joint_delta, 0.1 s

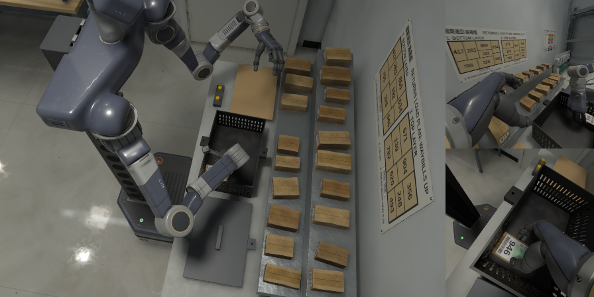R joints 40 55 -103 90 77 -72 -33, 332 -83 60, -26 -33 -91, -5 94 -33, 47, tips 15 17 124, 24 78 125, 6 79 126, -10 40 65, -21 39 59. L joints 38 30 1 93 78 -107 -24, 457 241 311, 0 -70 -71, -80 42 -42, 78, tips 14 0 124, 24 -93 126, 6 -93 126, -10 -40 66, -22 -39 60. Torso joints 654. Base. Camera 448 -649 1312, -8 47 -88, 98 18 0

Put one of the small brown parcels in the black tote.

R519502494507501497490503t500498500i500501500m500501500r500500500l500500500 L500500500500500500500501t500500500i500499500m500499500l500500500 B500500500
